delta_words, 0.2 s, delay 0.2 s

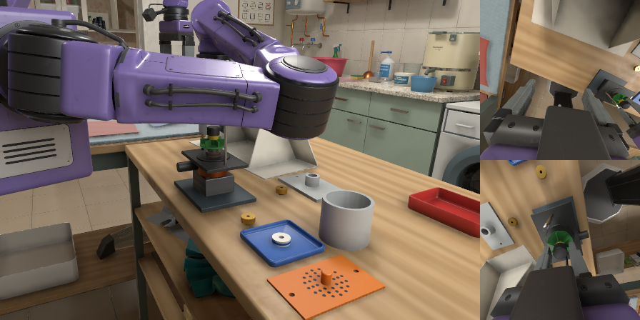R -53 173 757, 0 100 0, -93 0 -37, 36. L -170 69 1006, 0 100 0, 68 0 -74, 94. Base. Camera 328, 1 31 95, 100 -2 0

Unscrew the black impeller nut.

R right 0 cw 59 L left 1 away 1 B500500500
